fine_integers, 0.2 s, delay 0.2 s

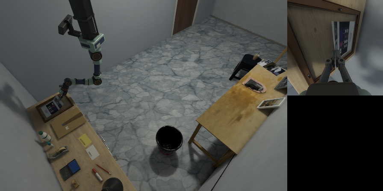R 317 413 863, 29 64 -71, 29 65 71, 1. Base. Camera -958 984 2248, 25 -56 -79, -92 -40 -1
31663,41272,86289,5755,26972,11170,130,0,0,0

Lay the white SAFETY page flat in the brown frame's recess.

30885,39554,84272,5731,26979,11176,1747,-15,-15,1
